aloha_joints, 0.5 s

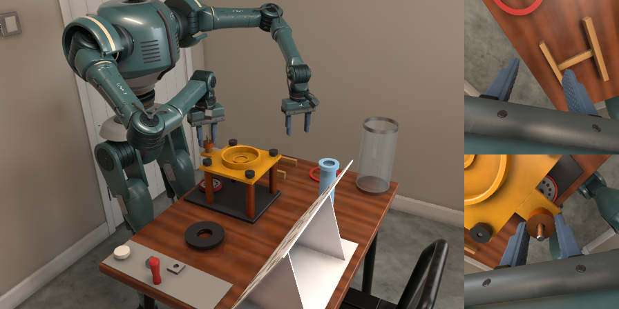R joints 59 18 -86 120 -119 98 133, 277 -9 189, -1 0 -100, -57 -82 0, 34. L joints 88 49 -116 93 -93 62 3, 468 280 152, 0 1 -100, -66 -75 -1, 58. Torso joints 491. Base. Camera 1029 -1024 818, -48 74 -47, 85 53 -4
[1.538, 0.854, -2.032, 1.618, -1.626, 1.090, 0.059, 0.53, 1.022, 0.319, -1.507, 2.096, -2.069, 1.718, 2.330, 0.31, 0.491, 0.000, 0.000, 0.000]

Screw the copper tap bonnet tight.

[1.536, 0.851, -2.031, 1.613, -1.624, 1.090, 0.057, 0.53, 0.949, 0.317, -1.438, 2.088, -2.127, 1.775, 2.733, 0.28, 0.491, 0.000, 0.000, 0.000]
